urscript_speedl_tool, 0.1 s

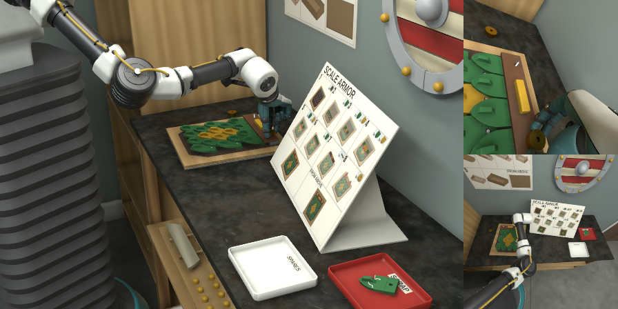R 77 699 1557, 1 100 0, 39 -1 92, 23, tips 15 26 124, 24 63 126, 6 65 125, -10 40 66, -22 39 59. Base. Camera 748, -2 44 90, 100 4 0

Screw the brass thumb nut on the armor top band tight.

speedl(in_tool([0.000, 0.000, 0.000, 0.00, 0.01, 0.08]), a=5)
rq_move(239)
set_thumb([0.009, 0.016, -0.012])
set_index([0.001, -0.004, -0.010])
set_middle([0.000, -0.014, -0.008])
set_ring([0.000, 0.000, -0.010])
set_little([0.000, 0.000, 0.000])
set_base([0.000, 0.000, 0.00])
